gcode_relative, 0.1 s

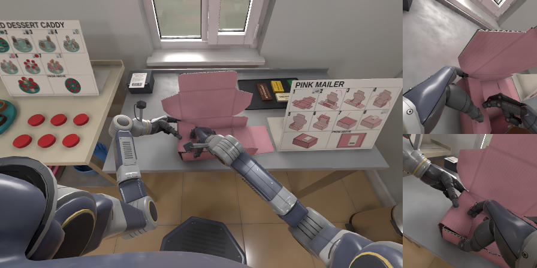R 430 101 832, -2 35 -94, 95 31 9, 70, tips 15 3 124, 24 88 125, 7 88 125, -10 40 66, -22 39 59. L 495 173 834, -3 -92 -39, -91 -14 40, 96, tips 14 10 123, 24 -106 124, 7 -108 125, -10 -40 66, -22 -39 60. Base. Head 10 57. Camera 102 13 1429, 54 10 -83, 18 -98 0

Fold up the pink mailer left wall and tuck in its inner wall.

T1 G91 G1 X0.0 Y0.0 Z0.0 A0.0 B0.0 C0.0 S66.2
T1 M100 (thumb) -0.3 1.7 0.4
T2 G91 G1 X-0.5 Y3.1 Z0.0 A-0.1 B0.7 C-3.2 S95.7
T2 M100 (thumb) -1.7 -0.5 -0.5
